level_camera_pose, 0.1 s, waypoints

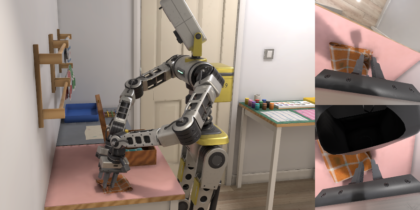R -220 678 1365, -26 93 -26, -86 -34 -38, 22. L -190 680 1292, -25 96 9, -90 -19 -39, 22. Base. Camera 716, 0 25 97, 100 -2 0
R445669591474593474414466462022 L453670573475596509410481461022 B500500500

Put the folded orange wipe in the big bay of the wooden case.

R444669591474593474414466462027 L452669573476596510410481461027 B501500500
